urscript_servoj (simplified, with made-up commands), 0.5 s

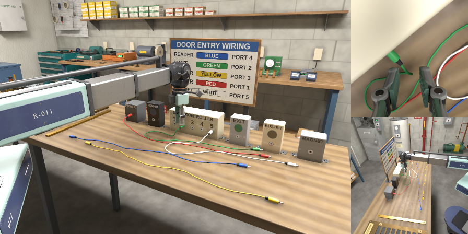R joints -31 91 160 160 0 -91 30, 715 407 941, 0 0 -100, 2 -100 0, 26. Torso joints 665. Base. Camera 323 -562 1345, 34 88 -35, 93 -36 -1
servoj([-0.5475, 1.5886, 0.160, 0.160, 0.0042, -1.5872, 0.5262])
rq_move(185)
set_torso([0.665])
set_base([0.000, 0.000, 0.0000])

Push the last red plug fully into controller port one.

servoj([-0.3715, 1.5876, 0.175, 0.175, -0.0047, -1.5867, 0.6387])
